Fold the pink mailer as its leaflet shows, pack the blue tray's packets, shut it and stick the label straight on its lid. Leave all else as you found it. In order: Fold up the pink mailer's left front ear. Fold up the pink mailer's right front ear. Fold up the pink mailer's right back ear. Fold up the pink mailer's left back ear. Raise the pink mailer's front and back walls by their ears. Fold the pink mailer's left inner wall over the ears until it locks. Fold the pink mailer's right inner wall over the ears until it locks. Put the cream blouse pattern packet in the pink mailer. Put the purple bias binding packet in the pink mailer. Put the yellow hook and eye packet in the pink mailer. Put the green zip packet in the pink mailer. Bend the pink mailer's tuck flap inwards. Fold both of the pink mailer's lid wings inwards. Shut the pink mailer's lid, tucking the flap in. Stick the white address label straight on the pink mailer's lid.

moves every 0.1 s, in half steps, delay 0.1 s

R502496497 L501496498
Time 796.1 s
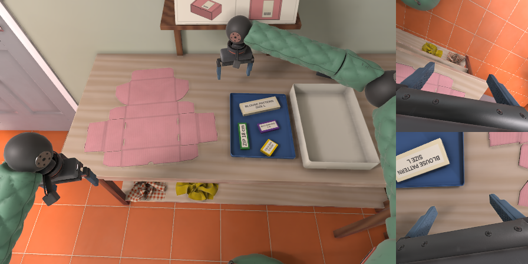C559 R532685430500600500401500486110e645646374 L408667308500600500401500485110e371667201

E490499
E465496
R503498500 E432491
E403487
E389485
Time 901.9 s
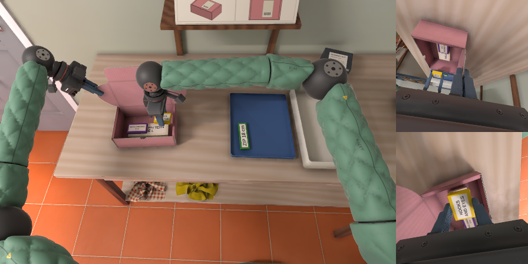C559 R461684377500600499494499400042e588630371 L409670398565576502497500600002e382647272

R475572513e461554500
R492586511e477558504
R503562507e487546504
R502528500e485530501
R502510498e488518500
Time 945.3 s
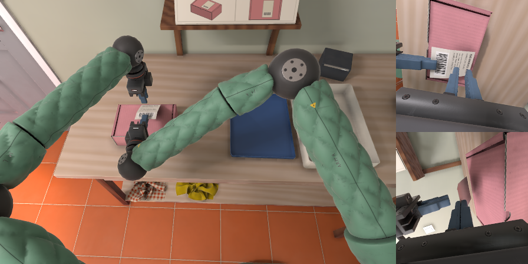C559 R449677375501524597500597476000e557604351 L449671390500600500502500600014e396609275

R506498501
R504498499
hold
hold
R503512496485500501500 L502504500
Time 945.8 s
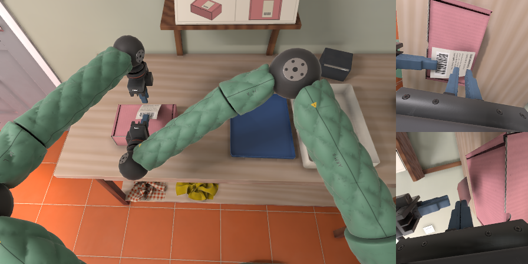C559 R450677376501524597500597476000e558604352 L449671390500600500502500600014e396609275

R501528494469500502500 L504512503
R501534494463500501500e519542528 L505514505
R502532492465500499500e516538524 L505514505
R502518492480500500500 L505514503
L504514501
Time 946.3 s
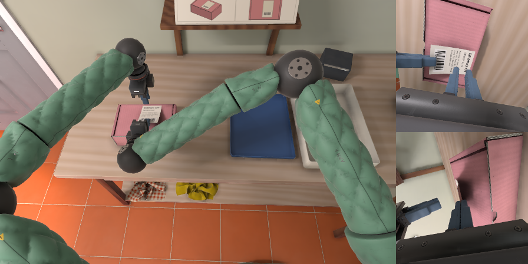C559 R450684375501548588500588452000e563610357 L450674391500600500502500600014e396610276

L504512501
L505510503
L505506503
hold
hold
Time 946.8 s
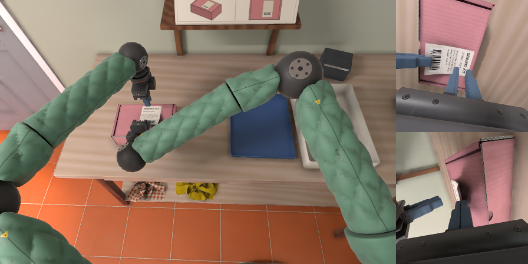C559 R450685374501550587500587450000e563611357 L450678392500600500502500600014e396612278

hold
R502496492 L502516498e506512513
R500496488500498500500 L502536498e503520515
R502498490 L502544498e500528518
L502542498
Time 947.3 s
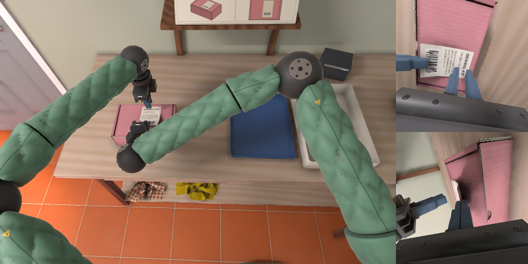C559 R450685373500550587500587450000e563611357 L450684392500600500502500600014e396614279

R502498498 L502530498
L502520498
L502518498
L502520498
L502516498
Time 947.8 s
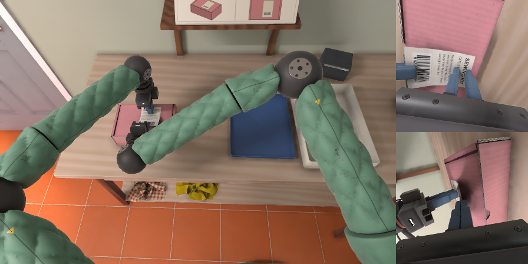C559 R450685373500550587500587450000e563610357 L450691392500600500502500600014e395617279

hold
hold
L502516498
R500496498500500500512
hold
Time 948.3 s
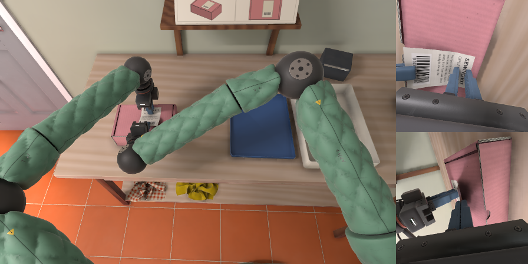C559 R450685373500550587500587450000e563611357 L450691392500600501501499600014e395618279

hold
hold
R504490491
R504478472
R505464454
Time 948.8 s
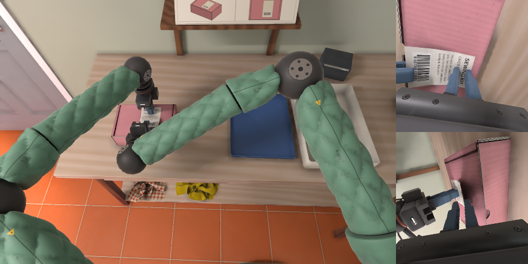C559 R450684371500550587500587450012e562610357 L450691392500600501502499600014e395618279

R507454442
R523454447e506476491 L500506498
R552466465e530478502 L500488498e508500510
R575474482e555482513 L502480478e497494493
R587480491e566488517 L505478442e478494467
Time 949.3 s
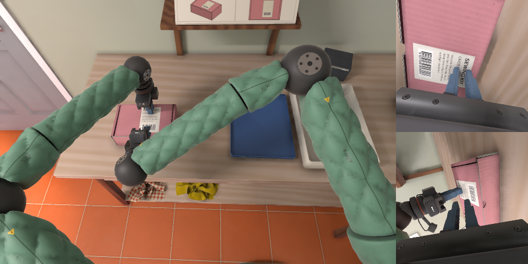C559 R455675360500550587500587450012e566603355 L450691392500600500502500600014e395617280

R591480492e570488516 L501490433e472502464
R591480492e572490516 L500502461
R589484493e569468501 L502516490
R590486498e568450487 L504526503
R584484496e564462488 L502522500
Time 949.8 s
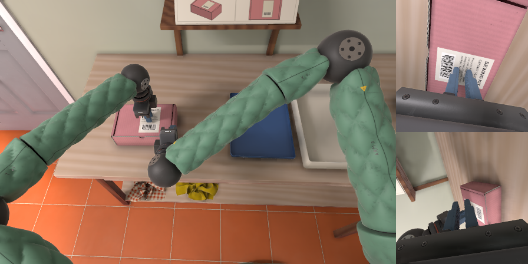C559 R479671358499550587500587450012e586596357 L450691382500600500502500600014e390616272

R573486494
R556490497 L500506498
R539494500 L500488500
R523494498 L500476480
R511494496 L501476443e482494468
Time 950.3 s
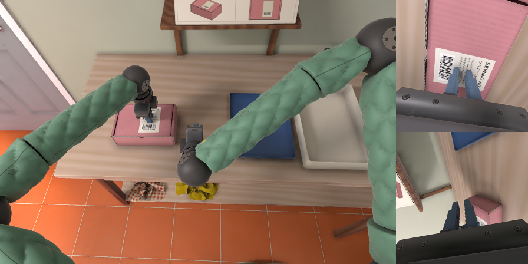C559 R496668357500550587500587450012e601589356 L450691383500600500501500600014e390617272

L503490435e480498467
L503504464
L504516493
L504526503
L502520502
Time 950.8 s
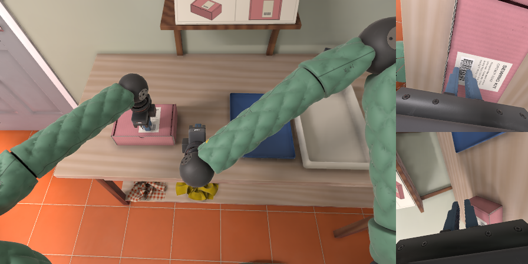C559 R497667357500550587500587450012e603589356 L450691373500600500502500600014e386616265

L502512498
L500514498
hold
L500502498
L500482498
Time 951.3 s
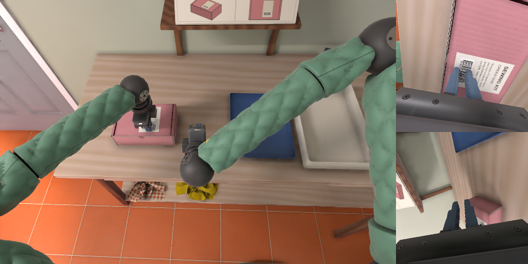C559 R497667357500550587500587450012e602589356 L450692373500600501502499600014e386617265

L502472498e507494507
L503476496e509490508
Le506498509
hold
hold
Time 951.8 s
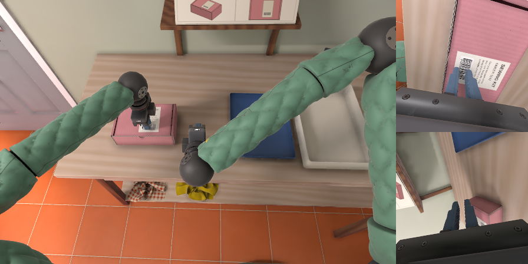C559 R497667357500550587500587450012e603589355 L450688373500600500501500600014e386614265

R502498500500500500540 L489470506500498500540
R502498498500500500540 L473442511500498500540
R503496496500500500540 L469430512500500500540
R503496496500500500540 L469432512500500500540e508484502
R502498498500500500540 L474440509500500500540
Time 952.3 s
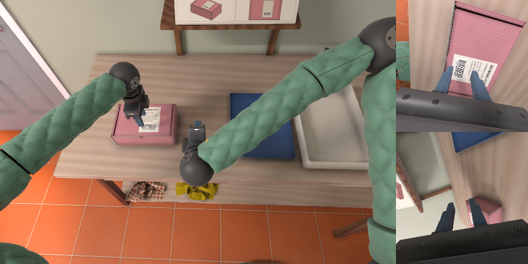C559 R497667357500550587500587450042e603589355 L445679375500600500501500600048e386612263

R502498500500500502530 L478448510500500502523
L484464507
L491474504
hold
L500494498
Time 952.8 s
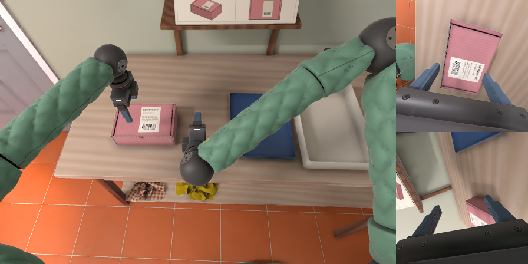C559 R497668357500550586500586450090e603589356 L439667378500600500501500600090e387609262

hold
hold
hold
hold
hold
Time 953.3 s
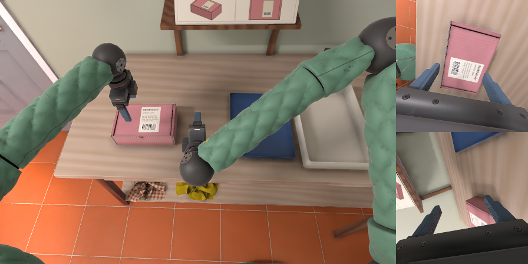C559 R497667357500550587500587450090e603589356 L439667378500600500501500600090e387609262

hold
hold
hold
hold
hold
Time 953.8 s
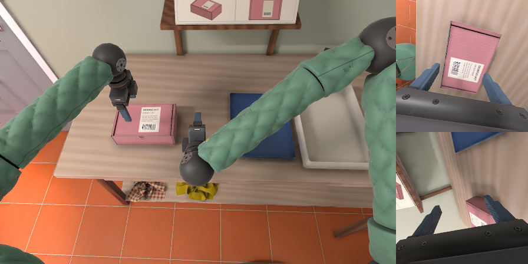C559 R497667357500550587500587450090e603589356 L439667378500600500501500600090e387609262

done
